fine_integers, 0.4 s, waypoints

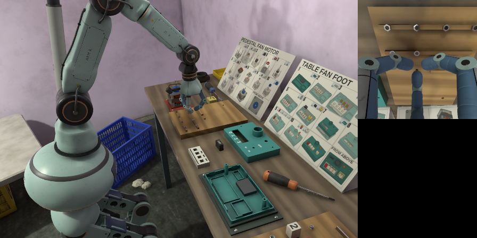R 407 42 77, 0 0 -100, 53 85 0, 15, tips 0 -15 132, 14 8 133, -14 7 133. Base. Camera 107 -934 633, 20 84 -50, 95 -29 -9
40693,4224,7698,8573,30216,58,1504,0,-1532,13238,1359,765,13259,-1376,746,13307,0,0,0

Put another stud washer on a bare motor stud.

40828,4146,3198,8541,30248,90,1481,0,-1458,13240,1308,789,13256,-1321,723,13301,13,-24,0
